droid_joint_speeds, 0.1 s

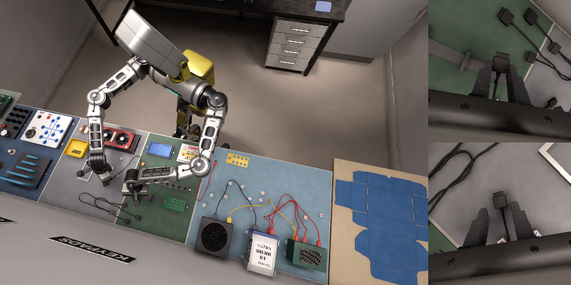R joints 91 13 -104 57 75 -65 62, 654 -110 902, 43 -9 -90, -21 -98 0, 34. L joints 87 24 -89 75 68 -73 93, 613 116 931, 41 -1 -91, 57 -78 27, 23. Torso joints 392. Base. Camera 427 514 1935, -25 -24 -94, -58 82 -5

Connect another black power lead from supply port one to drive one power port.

[-0.28, -0.15, 0.08, -0.38, -0.19, 0.14, -0.22, 0.69, -0.03, 0.00, -0.01, -0.01, -0.02, 0.04, 0.00, 1.00, 0.020, 0.000, 0.000, 0.00]
